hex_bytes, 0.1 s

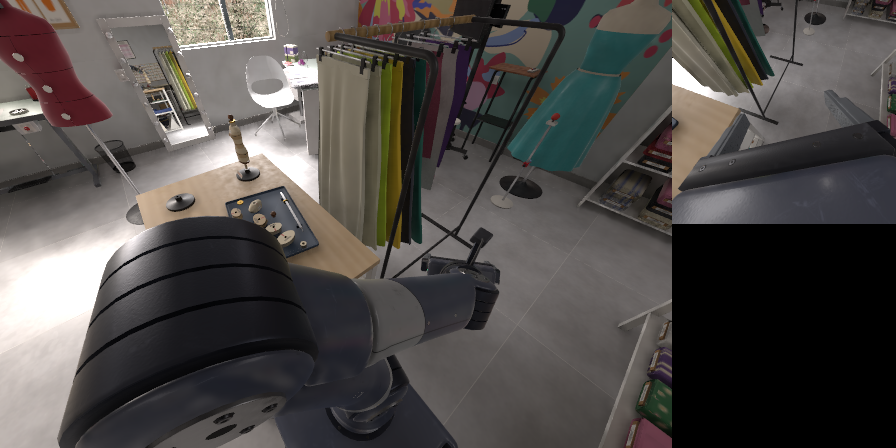R 277 454 322, 41 59 70, 91 -22 -34, 110. Base. Head -36 45. Camera 1535, 0 71 70, 100 0 0

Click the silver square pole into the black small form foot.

7FF7FB7F980080080000080D7BF815800800
